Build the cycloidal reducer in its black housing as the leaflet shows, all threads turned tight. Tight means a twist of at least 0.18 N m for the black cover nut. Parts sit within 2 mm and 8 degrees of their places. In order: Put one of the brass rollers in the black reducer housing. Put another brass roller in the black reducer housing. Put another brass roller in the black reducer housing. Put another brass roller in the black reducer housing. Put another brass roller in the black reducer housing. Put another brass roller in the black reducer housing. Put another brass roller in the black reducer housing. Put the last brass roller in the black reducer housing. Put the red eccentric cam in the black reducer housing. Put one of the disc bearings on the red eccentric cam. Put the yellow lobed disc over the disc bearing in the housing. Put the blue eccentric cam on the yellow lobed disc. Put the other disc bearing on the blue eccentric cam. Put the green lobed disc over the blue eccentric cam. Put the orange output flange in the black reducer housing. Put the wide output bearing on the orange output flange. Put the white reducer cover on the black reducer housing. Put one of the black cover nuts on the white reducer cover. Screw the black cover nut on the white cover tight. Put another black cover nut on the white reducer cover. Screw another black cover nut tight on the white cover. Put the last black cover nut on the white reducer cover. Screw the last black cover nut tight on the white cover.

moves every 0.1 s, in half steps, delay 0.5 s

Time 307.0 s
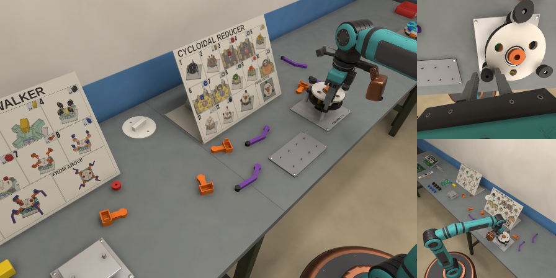C544 R613663476501600500542500591034

R502498498500356500500
R502498498500356500500
R502498498500356500500
R500498498500358502500
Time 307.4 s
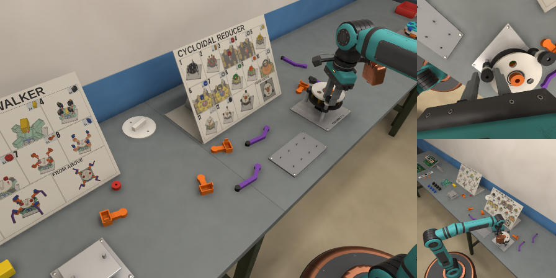C544 R613663476500600500464500593032

R500498498500358502500
R500498498500358502500
R502498498500358500500
R502498498500358500500
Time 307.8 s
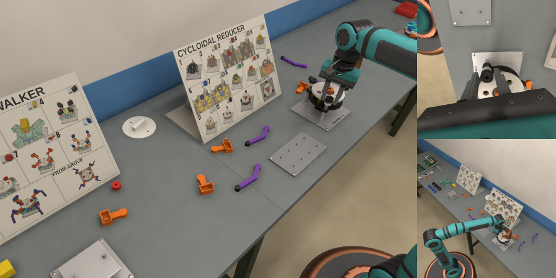C544 R613663476501600500404501528032

R502498498500358500500
R500498498500358500500
R500498498500358500500
R500496498500356500500
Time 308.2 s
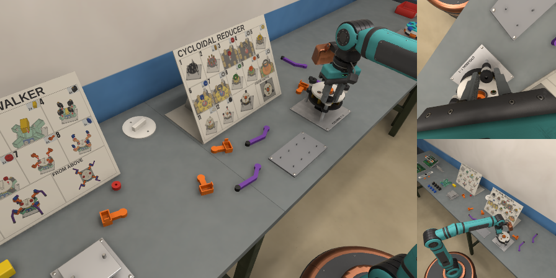C544 R613663476500600500414500450032

R500496498498356500500
R502498498498358500500
R502498500498358500500
R502498500500358500500
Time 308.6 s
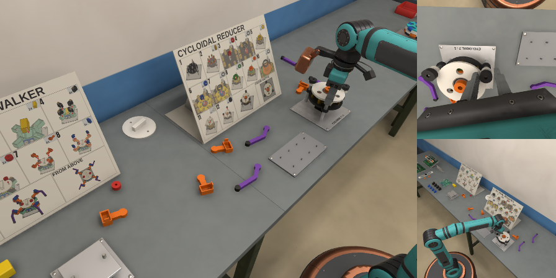C544 R613663476501600500467500406032

R500498498500364500500
R500498498500402500500
hold
hold
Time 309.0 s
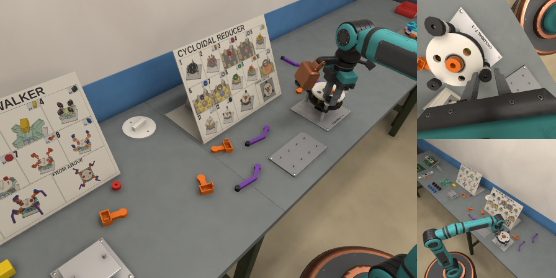C544 R613663476501600500546500411032

hold
hold
R500498498500500500500
hold
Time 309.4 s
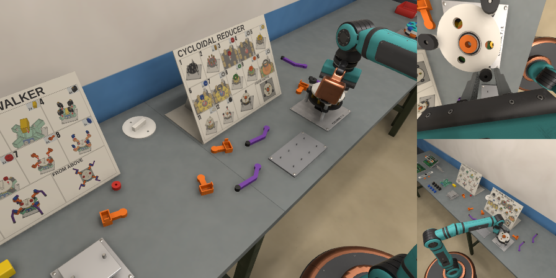C544 R613663476500600500592500461032

R500498498500524500468
R502498498500566500500
R502498498500608500500
R502498498500632500500
R502498498500642500500
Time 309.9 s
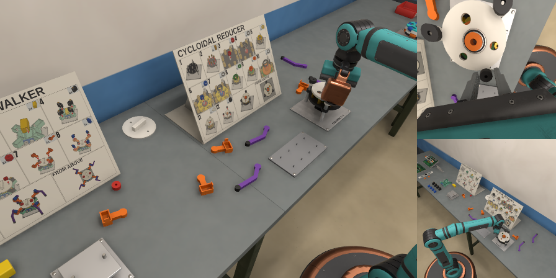C544 R613663476500600500593500464032

R502498496500644500500
R504498496500644500500
R504498496500642500500
R504498496500642500500
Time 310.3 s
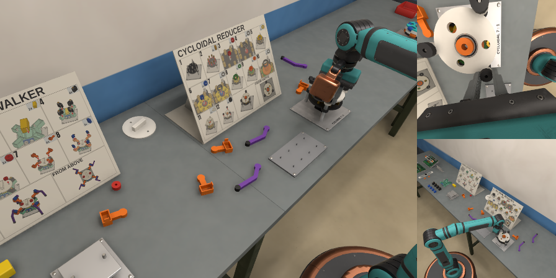C544 R613663477500600500567500426025

R504498494500644500500
R504498494500644500500
R504498494500644500500
R504498494500644500500
